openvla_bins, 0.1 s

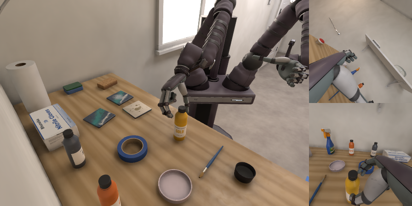R 92 35 681, 16 99 6, -88 17 -44, 62, tips 15 3 140, 23 80 141, 6 79 141, -9 33 67, -22 33 60. L 408 -143 632, -96 -2 -26, -22 -47 85, 114, tips 15 48 120, 21 -133 123, 4 -133 123, -13 -134 119, -31 -134 100. Camera 1427, 0 -83 -56

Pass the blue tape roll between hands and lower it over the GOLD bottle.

116 124 125 132 137 130 135 128 128 128 128 128 128 128 128 128 128 128 128 128 128 129 128 128 128 128 128 128 255 128 128 128 128 128 128 128 128 128 128 128 128 128 128 128
